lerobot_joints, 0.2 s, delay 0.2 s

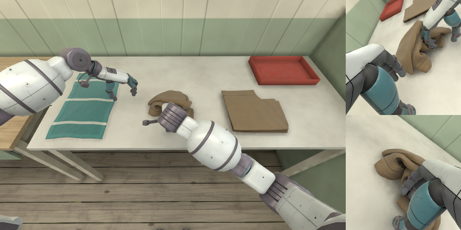R joints 34 21 -52 115 0 -89 55, 560 22 33, 0 0 -100, 100 0 0, 52, tips 21 21 153, 30 94 155, 6 94 154. L joints 57 54 -52 100 84 -61 -33, 657 237 134, 0 1 -100, -42 91 1, 70, tips 21 -13 153, 30 -103 155, 6 -103 154. Torso joints 543. Base. Head 0 55. Camera 134 0 710, 57 0 -82, 0 -100 0
{"right_j1.pos": 34.3, "right_j2.pos": 21.5, "right_j3.pos": -52.0, "right_j4.pos": 114.9, "right_j5.pos": 0.1, "right_j6.pos": -88.5, "right_j7.pos": 55.3, "right_grip.pos": 44, "right_thumb_x.pos": 21.3, "right_thumb_y.pos": 21.2, "right_thumb_z.pos": 153.3, "right_index_x.pos": 29.6, "right_index_y.pos": 94.0, "right_index_z.pos": 154.7, "right_middle_x.pos": 5.6, "right_middle_y.pos": 94.0, "right_middle_z.pos": 154.3, "left_j1.pos": 56.7, "left_j2.pos": 54.3, "left_j3.pos": -51.8, "left_j4.pos": 99.7, "left_j5.pos": 84.3, "left_j6.pos": -60.6, "left_j7.pos": -33.5, "left_grip.pos": 59, "left_thumb_x.pos": 21.2, "left_thumb_y.pos": -13.0, "left_thumb_z.pos": 153.2, "left_index_x.pos": 29.7, "left_index_y.pos": -102.9, "left_index_z.pos": 154.5, "left_middle_x.pos": 6.0, "left_middle_y.pos": -103.1, "left_middle_z.pos": 154.4, "t1.pos": 542.7, "forward.pos": 0.0, "left.pos": 0.0, "turn_left.pos": 0.0, "pan.pos": -0.1, "tilt.pos": 55.0}

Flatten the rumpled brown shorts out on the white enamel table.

{"right_j1.pos": 33.8, "right_j2.pos": 21.5, "right_j3.pos": -52.1, "right_j4.pos": 113.9, "right_j5.pos": -0.2, "right_j6.pos": -87.3, "right_j7.pos": 55.5, "right_grip.pos": 44, "right_thumb_x.pos": 21.4, "right_thumb_y.pos": 21.3, "right_thumb_z.pos": 153.3, "right_index_x.pos": 29.7, "right_index_y.pos": 93.9, "right_index_z.pos": 154.7, "right_middle_x.pos": 6.6, "right_middle_y.pos": 93.9, "right_middle_z.pos": 155.3, "left_j1.pos": 56.7, "left_j2.pos": 54.3, "left_j3.pos": -51.8, "left_j4.pos": 99.7, "left_j5.pos": 84.3, "left_j6.pos": -60.6, "left_j7.pos": -33.5, "left_grip.pos": 59, "left_thumb_x.pos": 21.2, "left_thumb_y.pos": -12.2, "left_thumb_z.pos": 153.4, "left_index_x.pos": 29.7, "left_index_y.pos": -102.9, "left_index_z.pos": 154.5, "left_middle_x.pos": 6.0, "left_middle_y.pos": -103.3, "left_middle_z.pos": 154.5, "t1.pos": 542.7, "forward.pos": 0.0, "left.pos": 0.0, "turn_left.pos": 0.0, "pan.pos": -0.1, "tilt.pos": 55.0}
